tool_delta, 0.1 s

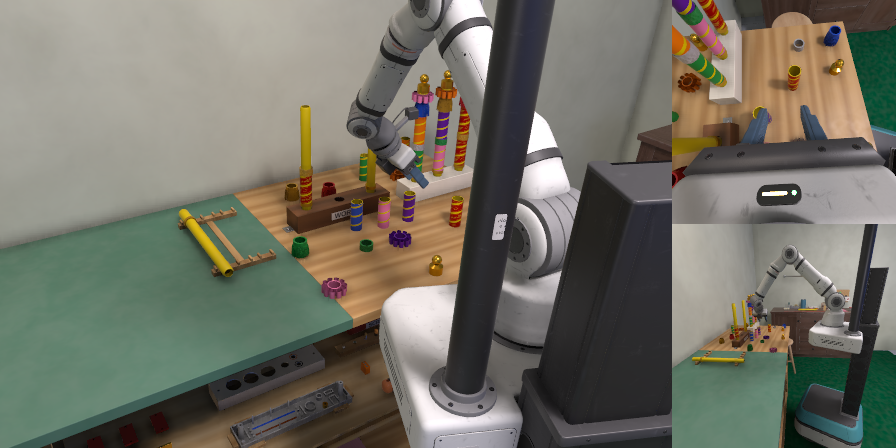R 197 625 1294, 58 76 29, 49 -4 -87, 47. Base. Camera 1547, 1 50 86, 100 -1 0

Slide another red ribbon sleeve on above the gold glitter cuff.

R536516547493498512500
